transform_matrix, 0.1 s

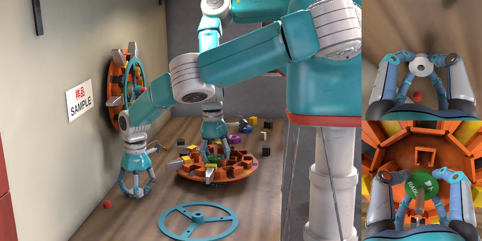R 336 -85 64, -4 -6 -100, 62 78 -7, 52, tips 0 -33 123, 32 0 123, 0 33 123, -33 0 123. L 540 73 13, 6 -4 -100, -96 -29 -4, 34, tips 0 22 123, 24 0 123, 0 -26 123, -24 0 123. Base. Camera 98 1233 592, 24 -93 -29, -97 -24 -5
right matrix: -0.783 0.621 -0.037 0.336 0.622 0.780 -0.062 -0.085 -0.010 -0.071 -0.997 0.064; gripper: 0.052; thumb: 0.000 -0.033 0.123; index: 0.032 0.000 0.123; middle: 0.000 0.033 0.123; ring: -0.033 0.000 0.123
left matrix: 0.283 -0.957 0.059 0.540 -0.957 -0.285 -0.043 0.073 0.058 -0.044 -0.997 0.013; gripper: 0.034; thumb: 0.000 0.022 0.123; index: 0.024 0.000 0.123; middle: 0.000 -0.026 0.123; ring: -0.024 0.000 0.123
base: 0.000 0.000 0.000

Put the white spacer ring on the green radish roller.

right matrix: -0.783 0.621 -0.037 0.336 0.622 0.780 -0.062 -0.085 -0.009 -0.072 -0.997 0.064; gripper: 0.059; thumb: 0.000 -0.037 0.123; index: 0.036 0.000 0.123; middle: 0.000 0.037 0.123; ring: -0.037 0.000 0.123
left matrix: 0.282 -0.957 0.062 0.541 -0.958 -0.285 -0.043 0.074 0.059 -0.048 -0.997 0.011; gripper: 0.020; thumb: 0.000 0.010 0.117; index: 0.006 0.000 0.116; middle: 0.000 -0.007 0.116; ring: -0.008 0.000 0.116
